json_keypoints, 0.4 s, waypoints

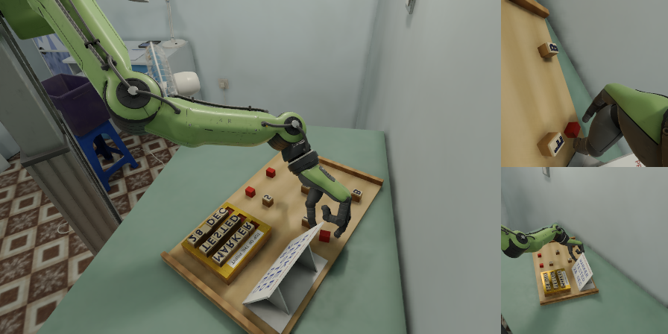R 346 -670 863, -39 -33 -86, 63 -77 1, 18, tips 15 24 124, 15 70 125, 6 43 74, -10 40 66. Base. Camera 46 -919 1361, 37 67 -64, 84 -54 -8
{"arm": {"points": [392.8, -630.7, 966.5, 333.7, -655.6, 863.3, 357.5, -684.7, 863.6], "thumb": [15.1, 24.2, 124.1], "index": [15.1, 70.3, 125.0], "middle": [6.4, 43.3, 73.9], "ring": [-9.8, 40.4, 65.9]}, "base": [0.0, 0.0, 0.000]}

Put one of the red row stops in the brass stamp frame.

{"arm": {"points": [392.1, -632.8, 955.5, 336.5, -659.0, 851.4, 355.0, -681.6, 851.4], "thumb": [15.1, 28.2, 124.1], "index": [15.1, 61.3, 125.0], "middle": [6.4, 43.5, 74.1], "ring": [-9.8, 40.6, 66.3]}}
